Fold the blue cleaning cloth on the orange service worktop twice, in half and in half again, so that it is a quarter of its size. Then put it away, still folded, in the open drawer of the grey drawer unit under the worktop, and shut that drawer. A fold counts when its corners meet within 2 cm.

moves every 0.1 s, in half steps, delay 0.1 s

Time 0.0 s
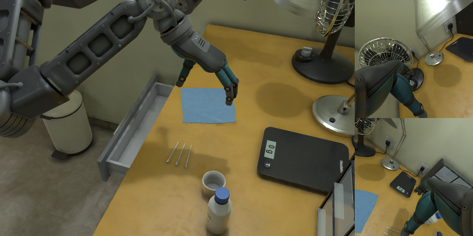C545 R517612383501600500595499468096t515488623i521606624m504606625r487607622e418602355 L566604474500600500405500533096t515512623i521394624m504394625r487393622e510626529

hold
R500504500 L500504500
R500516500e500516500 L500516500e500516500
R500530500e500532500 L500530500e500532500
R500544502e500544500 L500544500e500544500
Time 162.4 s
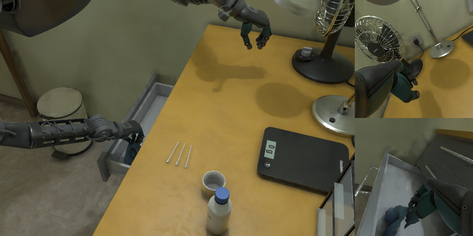C545 R458738455511599510574485565000t514537624i522549625m504550625r488547622e372651387 L561636461514599507401514498015t515468624i521438625m504438625r488438622e504624539

R509406498483496519500
R511402496486496517500
R511400496489494514500
R512396495492492508500
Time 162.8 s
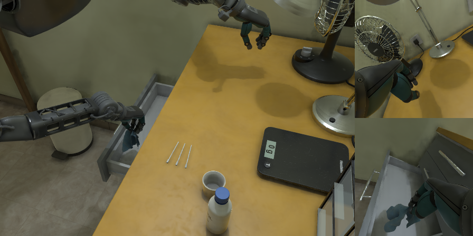C545 R459719455499600499573502568000t514537624i522549625m504550625r488547622e374647383 L561636461514599507401514498015t515468624i521438625m504438625r488438622e504624539

R514392493497490503500
R514390493500490502500
R514388491500490500500e529458472
R516388492502490500500
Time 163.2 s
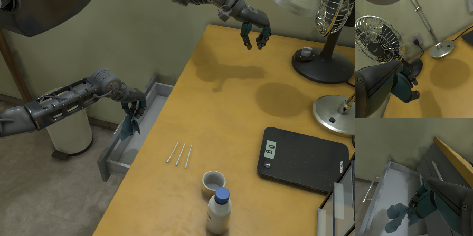C545 R461697453496600495569507572000t514537624i522549625m504550625r488547622e380641378 L561636461514599507401514498015t515468624i521438625m504438625r488438622e504624539

R516390492502488500500
R516390492502488500500
R514388491500490500500
R514388491500490500500
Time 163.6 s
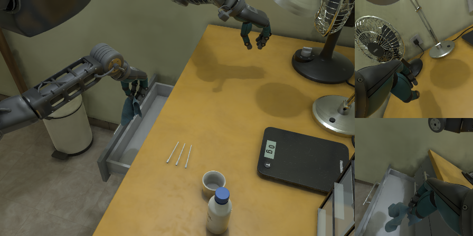C545 R464674451496600495563506578000t514537624i522549625m504549625r488547622e386633373 L561636461514599507401514498015t515468624i521438625m504438625r488438622e504624539

R514388491500488500500
R516390492502488500500
R516390492502490500500
R516390492500490500500
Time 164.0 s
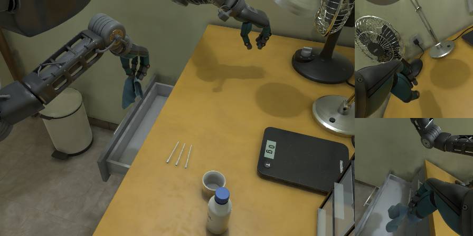C545 R467651450497600495556505583000t514537624i522549625m504549625r488547622e394625371 L561636461514599507401514498015t515468624i521438625m504438625r488438622e504624539

R516392492500490500500
R526404488502490500500
R537424482502490500500
R557452476502488500500
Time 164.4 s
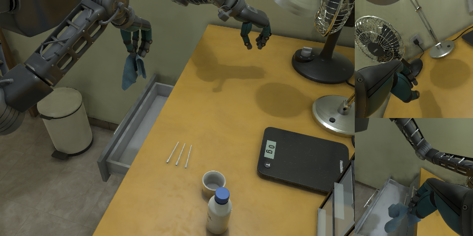C545 R471629447498600496550505586000t514537624i522549625m504549625r488547622e403617371 L561636461514599507401514498015t515468624i521438625m504438625r488438622e504624539

R572476472502488499500
R583490470502490499500
R586498467502490499500
R588500465502490499500e545482525
